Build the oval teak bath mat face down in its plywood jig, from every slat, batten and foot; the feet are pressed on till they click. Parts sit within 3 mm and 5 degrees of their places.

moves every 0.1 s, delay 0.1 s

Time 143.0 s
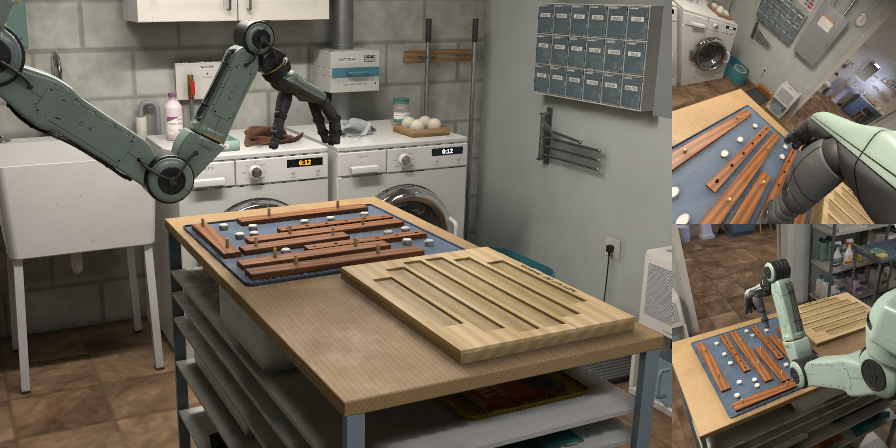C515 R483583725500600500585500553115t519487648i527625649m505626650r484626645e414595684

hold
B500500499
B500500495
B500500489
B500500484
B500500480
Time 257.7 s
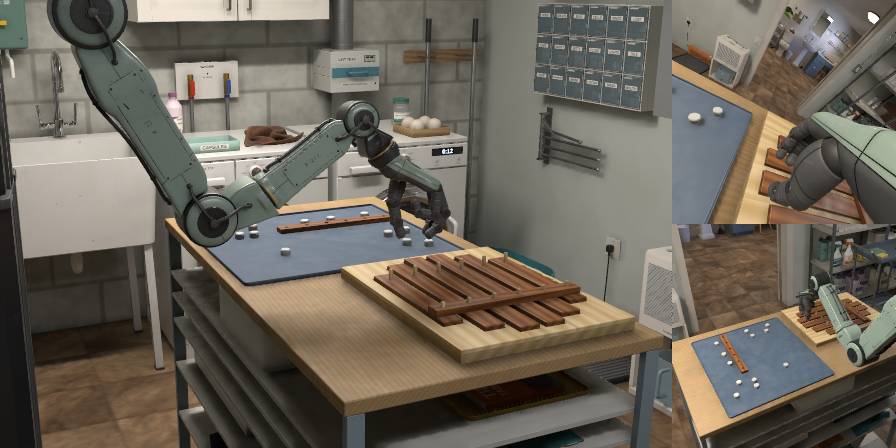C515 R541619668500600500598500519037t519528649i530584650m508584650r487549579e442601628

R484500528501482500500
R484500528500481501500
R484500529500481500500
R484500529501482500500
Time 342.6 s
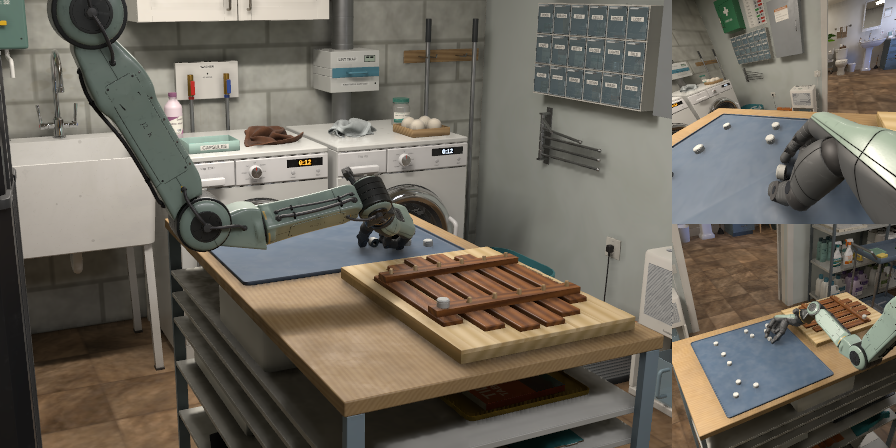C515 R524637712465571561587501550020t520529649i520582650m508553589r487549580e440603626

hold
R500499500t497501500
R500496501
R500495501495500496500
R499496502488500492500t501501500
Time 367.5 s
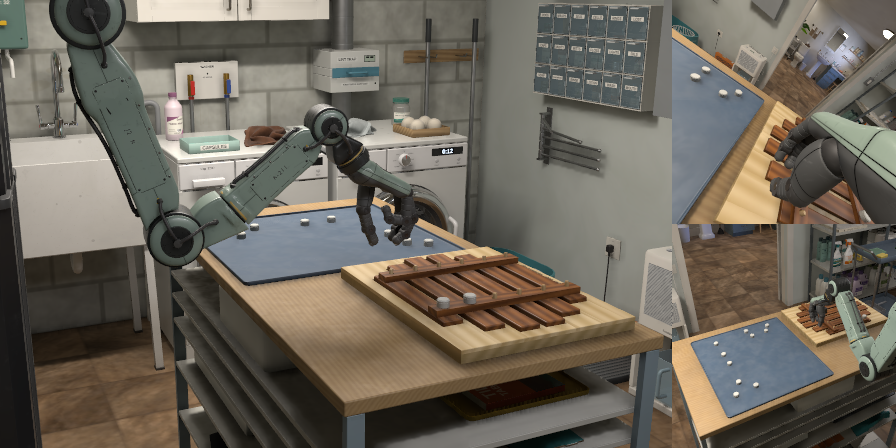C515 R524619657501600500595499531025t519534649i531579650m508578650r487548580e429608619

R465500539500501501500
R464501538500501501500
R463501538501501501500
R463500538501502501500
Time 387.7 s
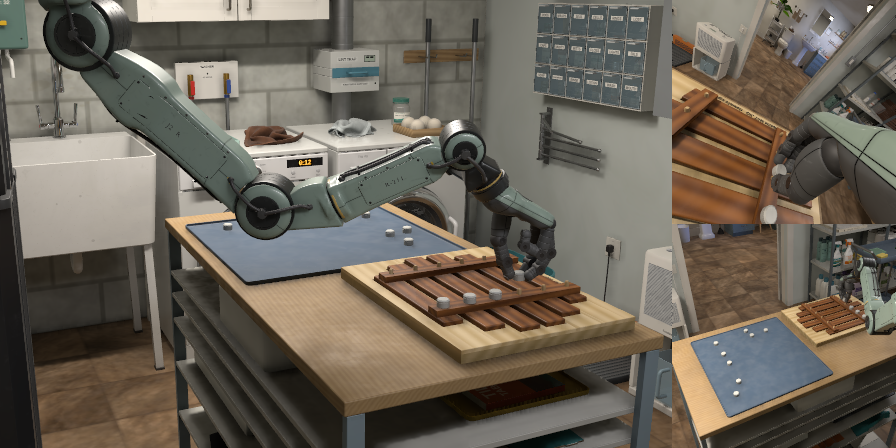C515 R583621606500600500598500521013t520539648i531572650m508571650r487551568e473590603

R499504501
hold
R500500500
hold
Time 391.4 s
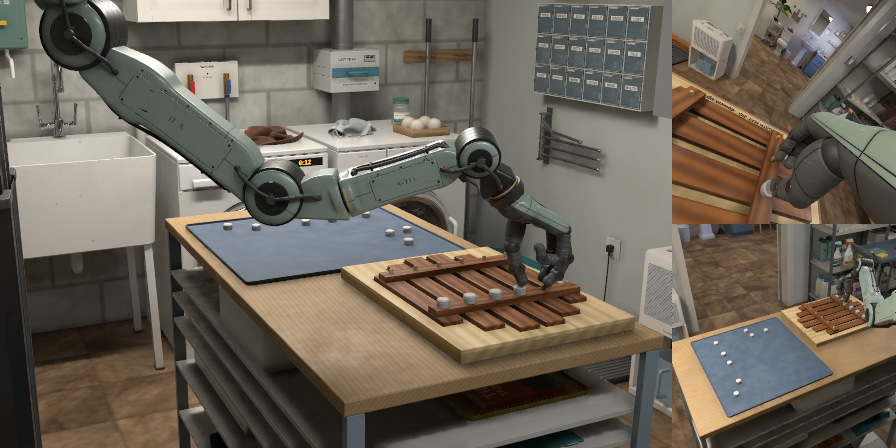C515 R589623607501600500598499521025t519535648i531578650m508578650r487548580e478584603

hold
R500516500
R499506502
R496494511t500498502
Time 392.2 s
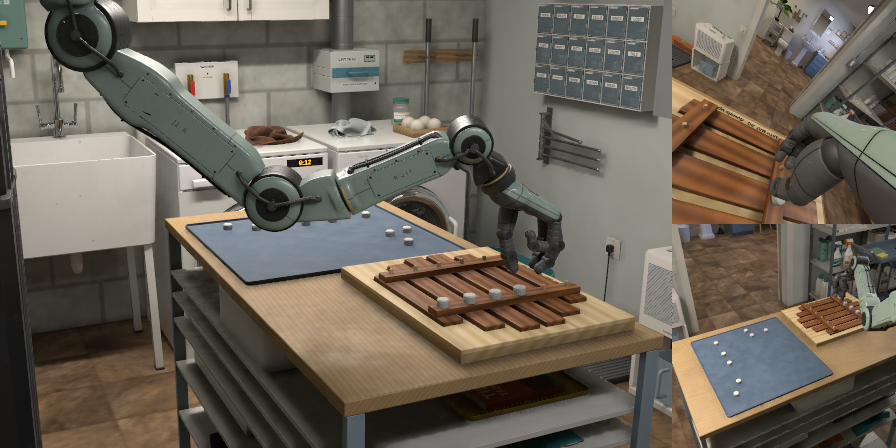C515 R585619616500600500598500521026t519534650i531578650m508578650r487548580e475588608

R480501549
R479501548
R479500549
R479499549
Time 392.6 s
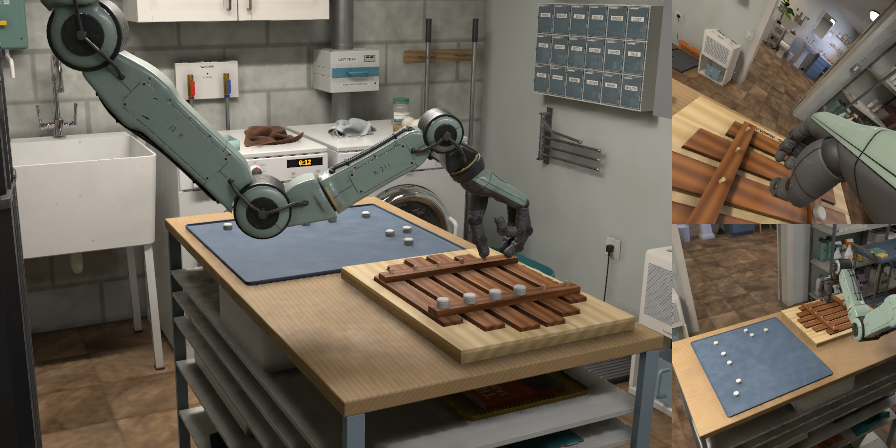C515 R576619638501600500598499521025t520534649i531578650m508578650r487548580e468594618

R479500549
R479501548
R479500548
R479500548
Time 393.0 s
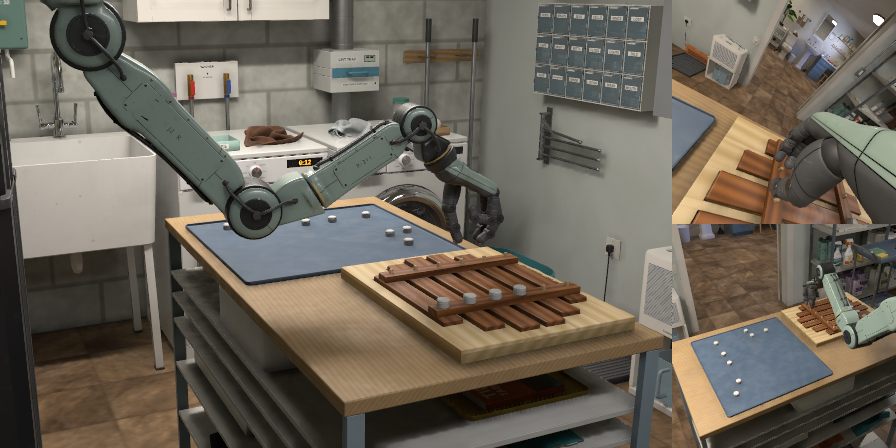C515 R567619660501600500598499521025t520534649i531578650m508578650r487548580e463597628

R479500548
R479500548
R479500548
R479500548
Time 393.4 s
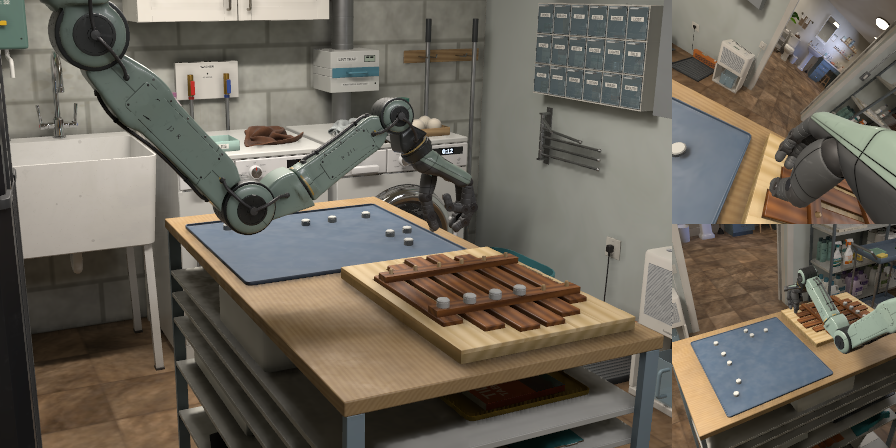C515 R557618682500600500598500521025t520534649i531578650m508578650r487548580e458598638

R479501549
R479504548
R480508546
R484517537
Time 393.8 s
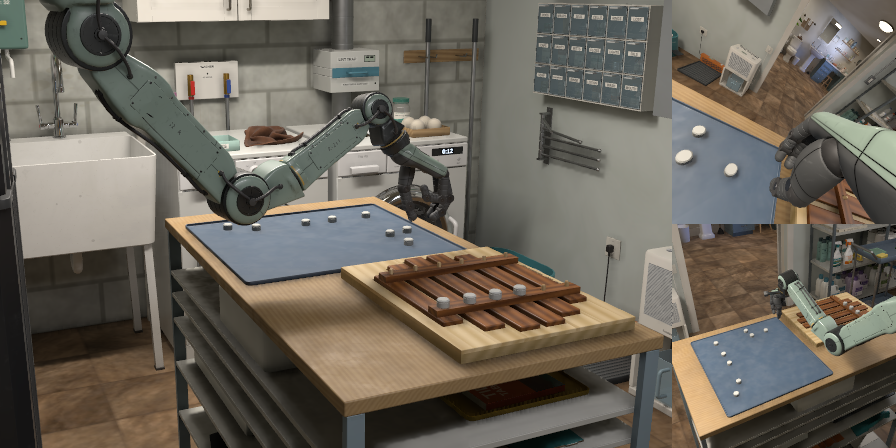C515 R548619704500600500598500521025t520534649i531578650m508578650r487548580e455596648

R488524527
R494523514
R498516504
R500508499
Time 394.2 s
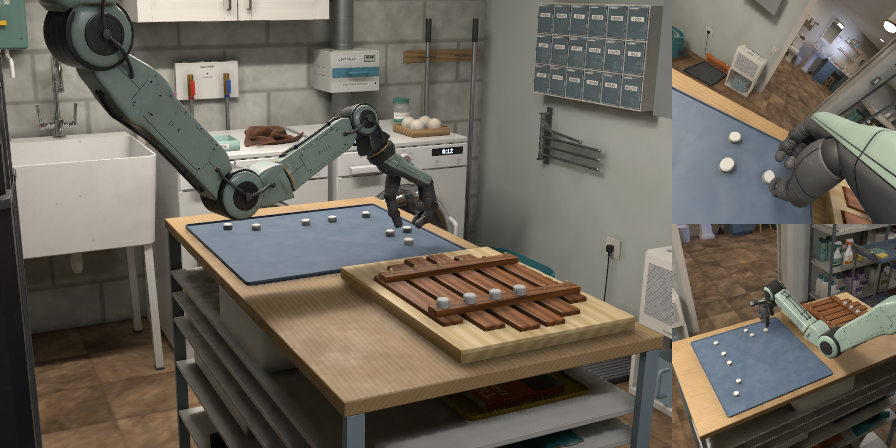C515 R543628717500600500598500521025t520534649i531578650m508578650r487548580e451596653

hold
hold
hold
R501505500
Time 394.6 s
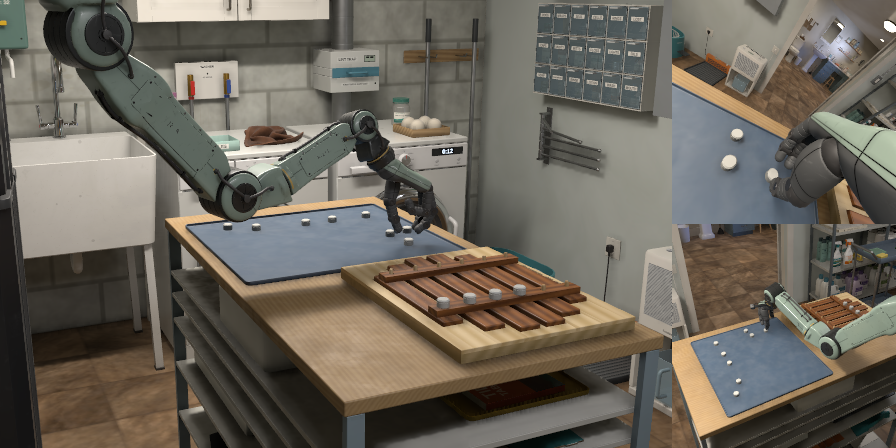C515 R543630716500600500598500521025t520534649i531578650m508578650r487548580e451596652

R502510500
R501512500
R500511500
R500510500
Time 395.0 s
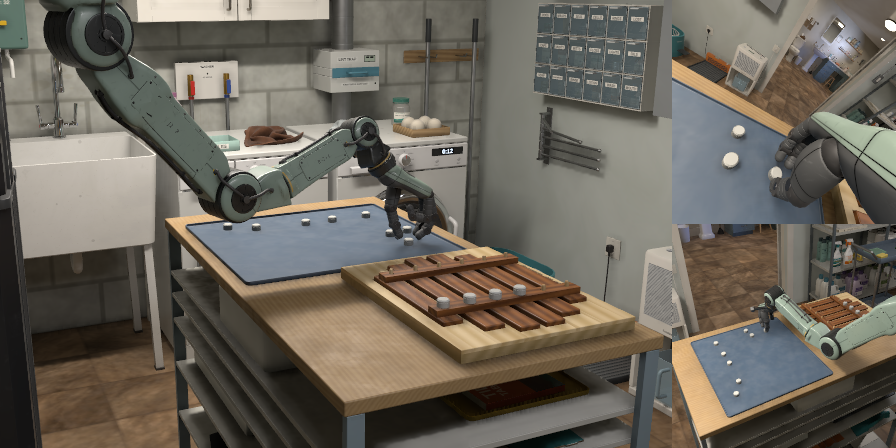C515 R543634717500600500598500521025t520534649i531578650m508578650r487548580e451597652

R500509500
R500506500
hold
hold
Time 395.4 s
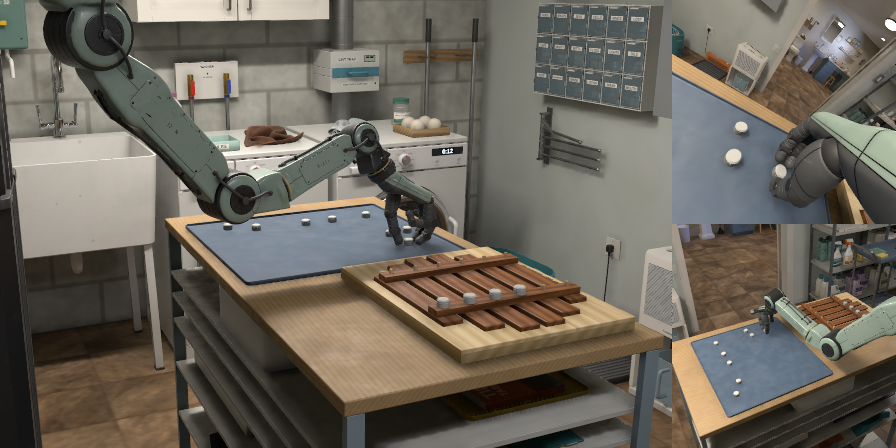C515 R543637717500600500598500521025t520534649i531578650m508578650r487548580e450597652

Rt500501500m500499500
Rt500504500i500496500m500496500
Rt500505500i500495500m500494500
Rt500505500i500495500m500494500
Rt500505500i500495500m500494500
Rt500501500i500495500m500499500
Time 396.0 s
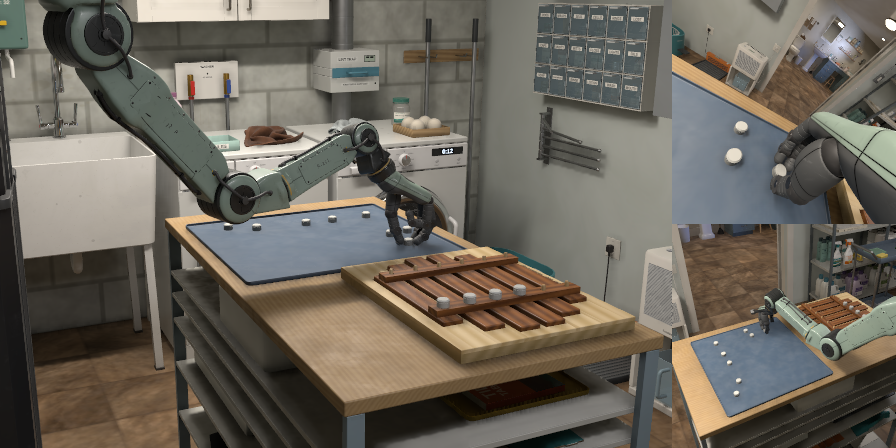C515 R543637717500600500598500521017t520537649i531574650m508573650r487548580e450597652

R500501500i500494500m500500499
Rt500506498i499499499m500497498
Rt500510497i499498498m500494498r500501497
Rt501514496i499497498m499493498r500500496
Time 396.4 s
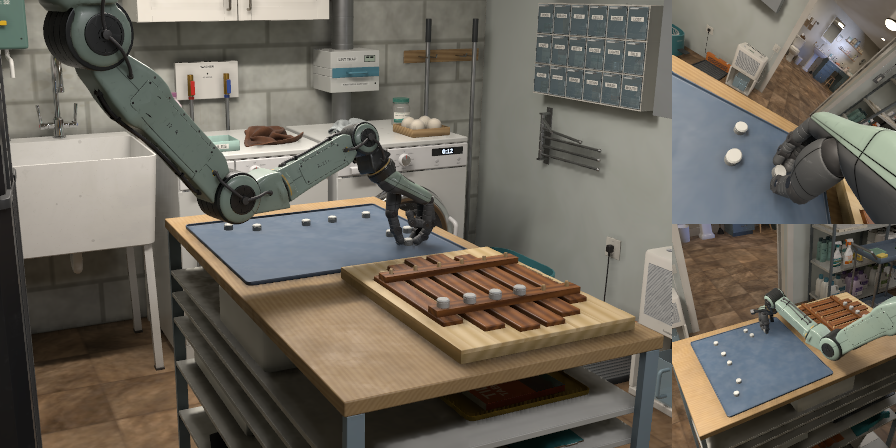C515 R543637717500600500598500521015t520537649i531571651m508572650r487548580e450597652

Rt501512497
R501494500i499495499r500500497
R501485499r500500497
R503473495r500500497
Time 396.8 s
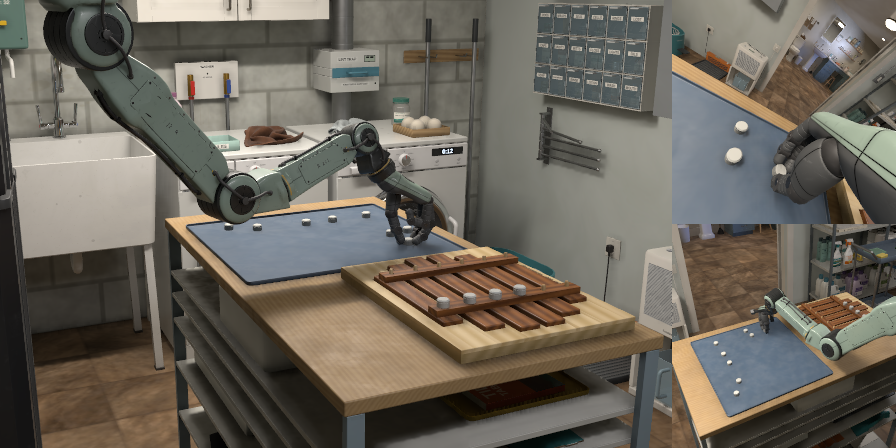C515 R543636717500600500598500521013t520539649i531572650m508571650r487548576e450597652

R506464487r500500497
R512465475i499495498r500501497
R518474464
R522485457r500501497
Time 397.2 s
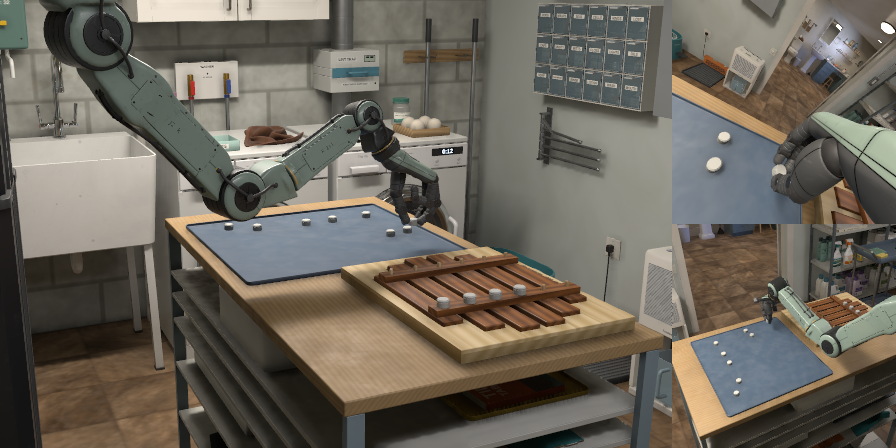C515 R546623711501600500598499521013t520539649i531572650m508571650r487549572e453596651

R523494454
R523499454
R524499454t500511497r500502499
R524499453
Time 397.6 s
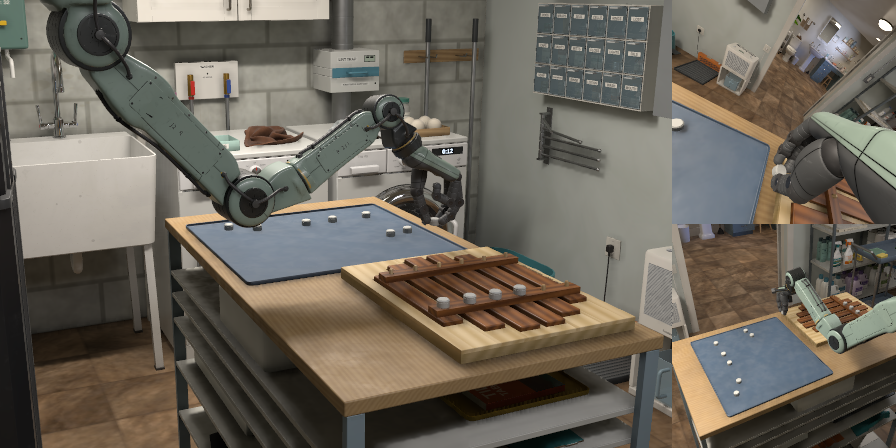C515 R556619690500600500598500521013t520539649i531572650m508571650r487550569e458596642

R524500453
R523501453
R523500453
R523500454
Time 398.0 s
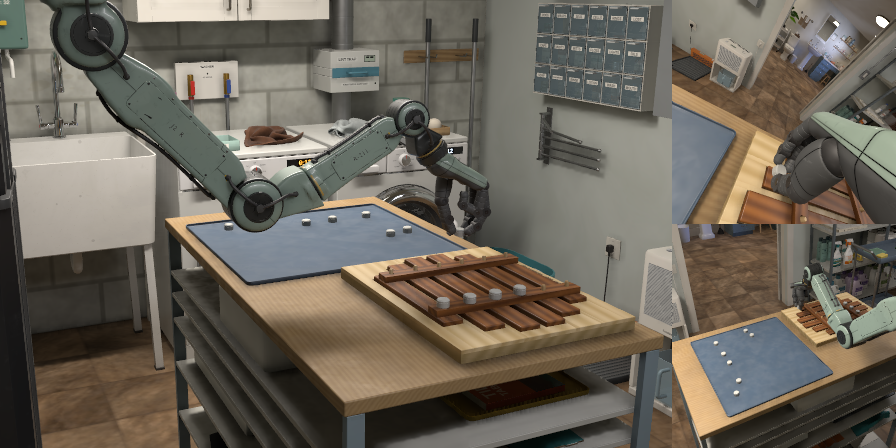C515 R566619669500600500598500521013t520539649i531572650m508571650r487551568e464595632

R523500454
R523499453
R523500453
R523500454
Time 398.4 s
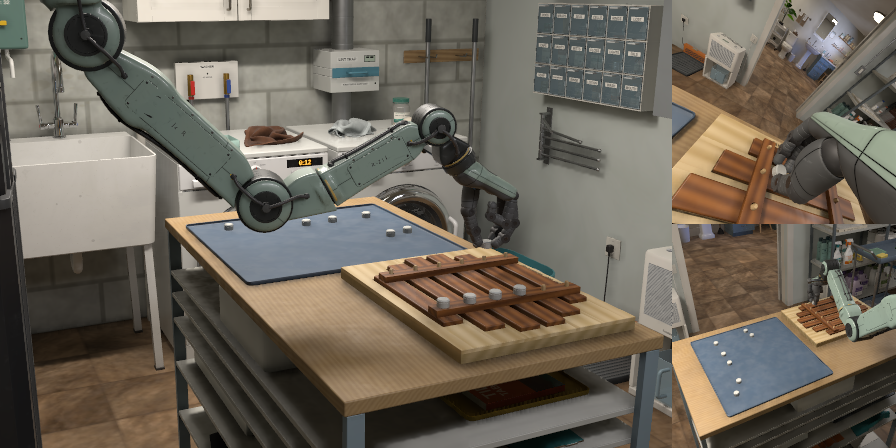C515 R577618648500600500598500521013t520539649i531572650m508571650r487551568e470592623

R523499454
R523500454
R523501453
R521502458
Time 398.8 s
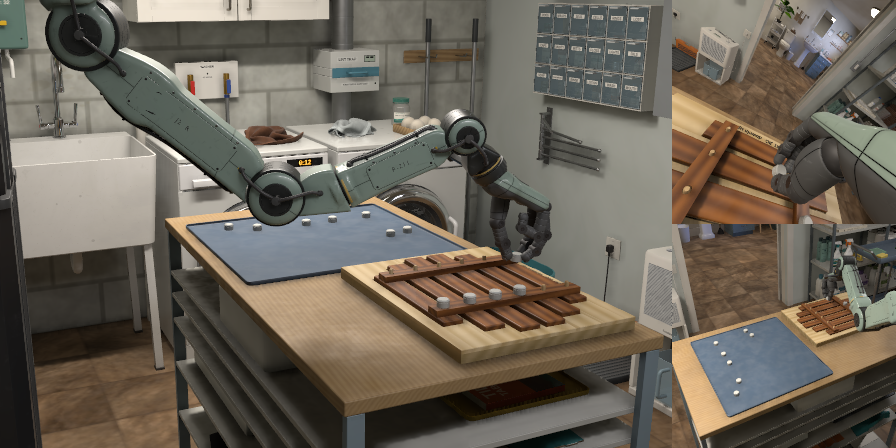C515 R587619627500600500598500521013t520539649i531572650m508571650r487551568e477586613

R517504466
R511506478
R504507492
R501506499
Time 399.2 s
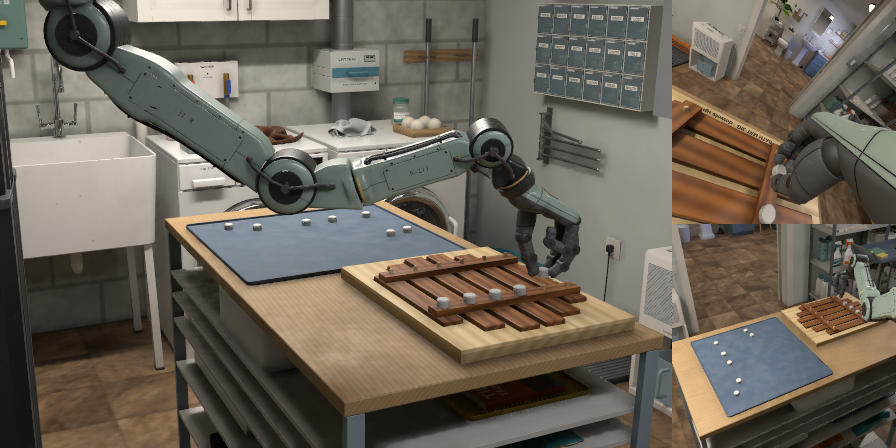C515 R595621612500600501598500521013t520539649i531572650m508571650r487552568e482580605

hold
hold
hold
R500502501
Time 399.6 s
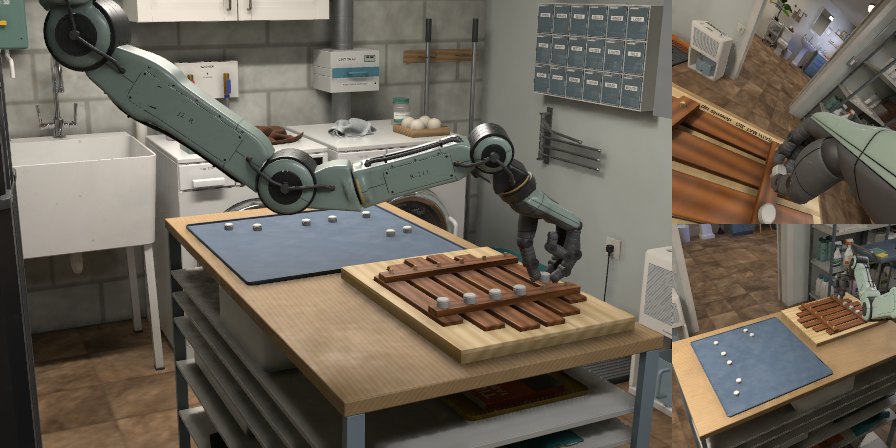C515 R595622611500600500598500521013t520539649i531572650m508571650r487552568e482580605

R500505501
R500506500
R500506500
R499506500
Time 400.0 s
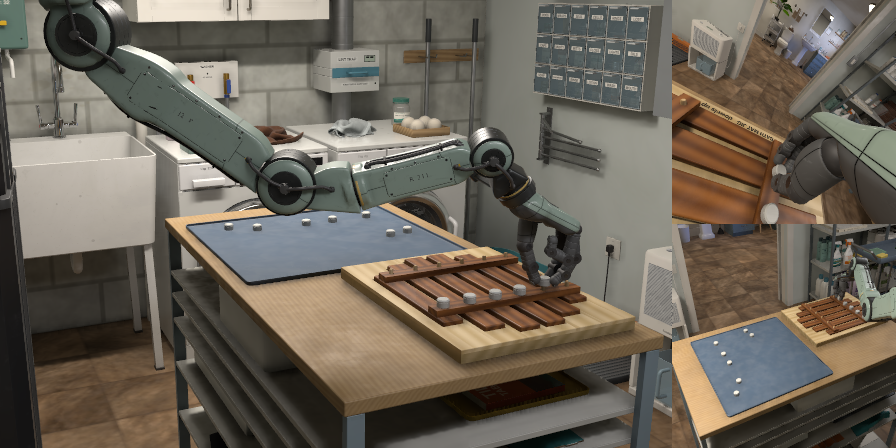C515 R595624612500600500598500521013t520539649i531572650m508571650r487552568e482580605

R499505500
R500503500
hold
hold
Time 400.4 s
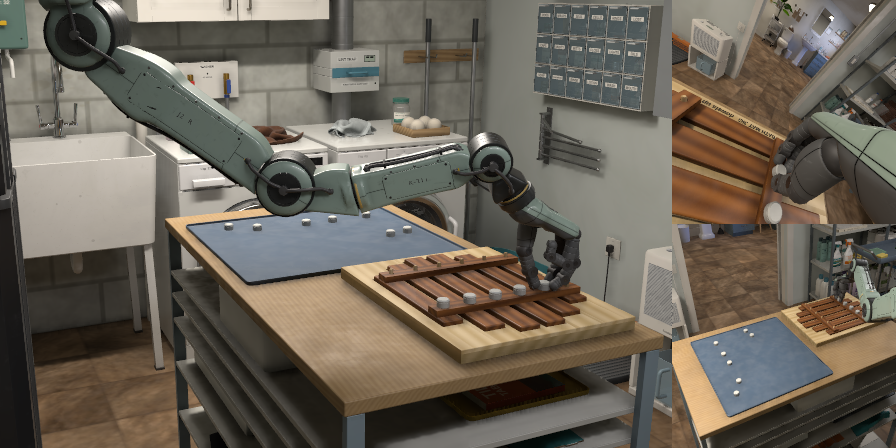C515 R595626612500600500598500521013t520539649i531572650m508571650r487552568e481581605

Rt500508498i499496499m500496498r500500499
Rt500503499i500499499m500498499r500500499
Rt500499500i500501500m500501500r500500501
Rr500500501
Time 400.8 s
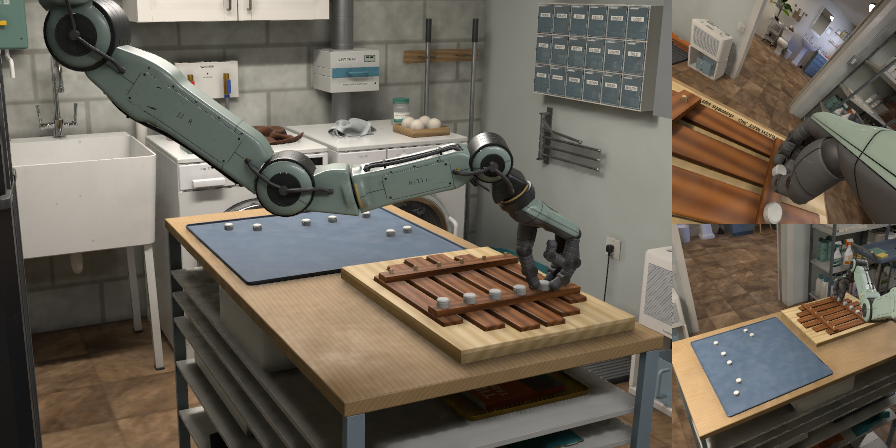C515 R595626612500600500598500521014t519538649i531572650m508571650r487551567e481581605

Ri500501500m500501500
Rt500499500i500501500m500501500
Rt500497500i500503500m500503500
Rt500495500i500505500m500507500r500499503
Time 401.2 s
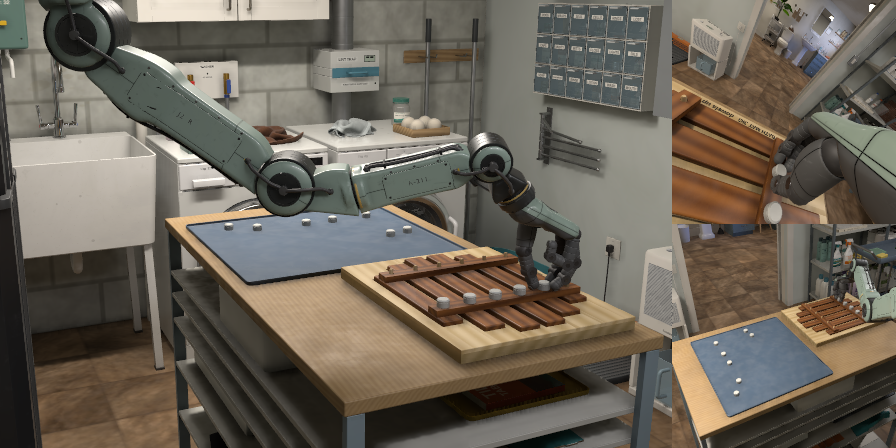C515 R595626612500600500598500521017t519537649i531574650m508573650r487552568e481581605

Rt500497500r500499506
Rt500499500m500503500r500499506
R500498500r500499506
R500490500r500498505
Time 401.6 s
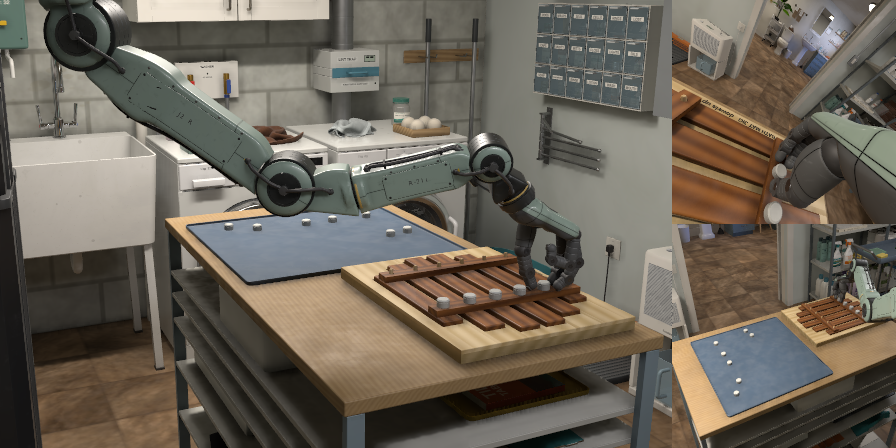C515 R595626612500600500598500521026t519533649i531578650m508579650r487550574e481581605

R502483500r500498504
R512487502
R521496503m501500500r500500501
R516504502
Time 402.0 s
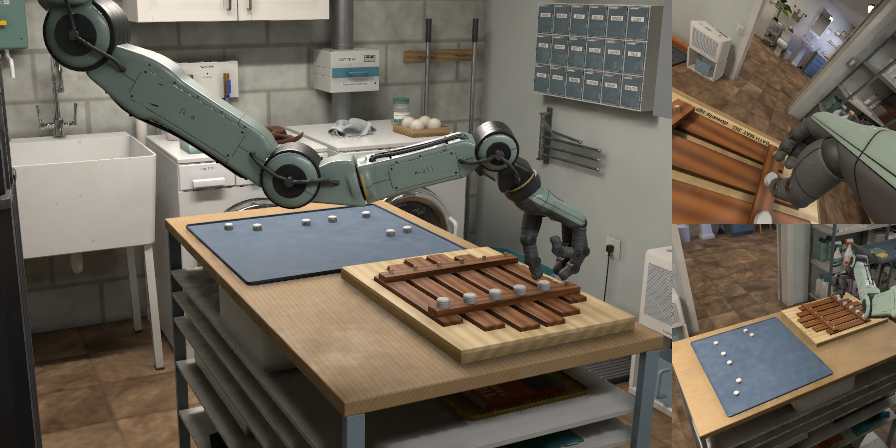C515 R598621612500600500598500521026t519534649i531578650m508578650r487548579e484577605

R506508501r500500501
R500511500
R499515500t500501500
R499521500
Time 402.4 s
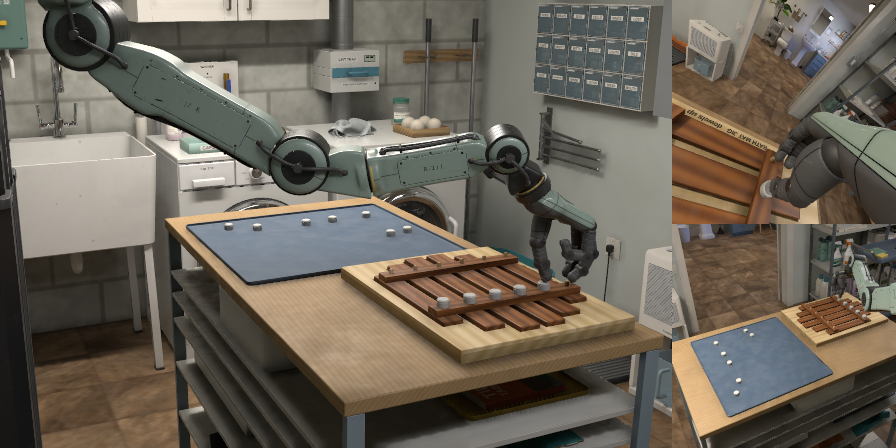C515 R601623612500600500598500521025t520534649i531578650m509578650r487548580e487572605

R500526500
R500527500
hold
Rt500501500
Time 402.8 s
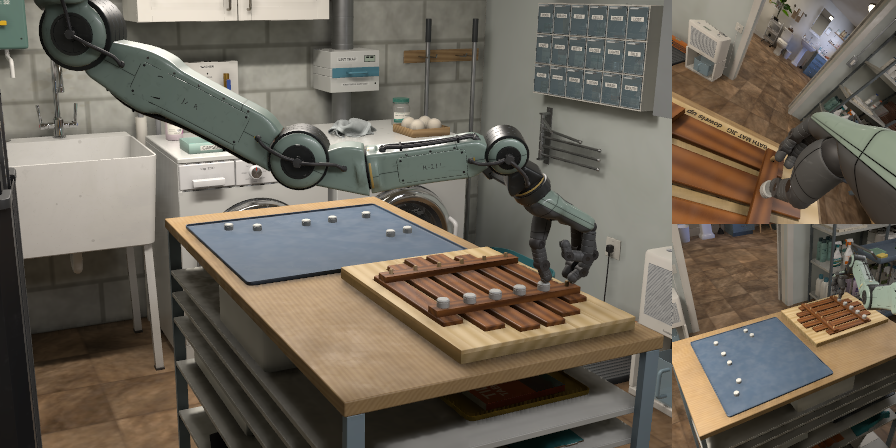C515 R601623612500600500598500521026t520534648i531578650m509578650r487548580e488570605

hold
R499525500
R499516501
R499506502t500501501
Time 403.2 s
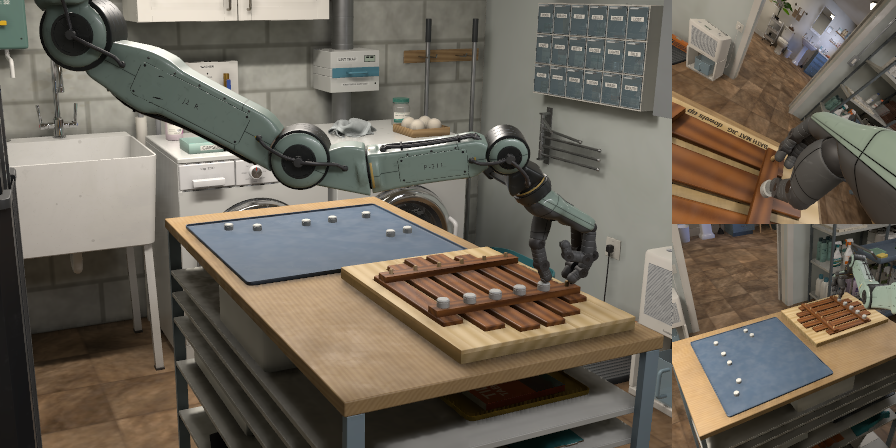C515 R601623612499600500598501521025t520534648i531578650m509578650r487548580e489570605

R495494510
R489485520
R481485533500502499500
R475493542500503499500t500499500
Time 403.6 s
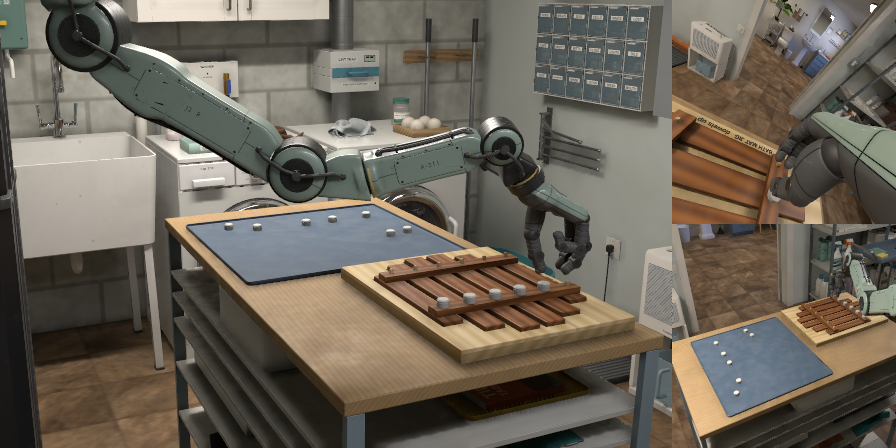C515 R598619618500600500598500520025t519535649i531578650m509578650r487548580e485575608

R474500546500504500500
R475502546500504501500
R475501545500504501500
R474500545500504500500
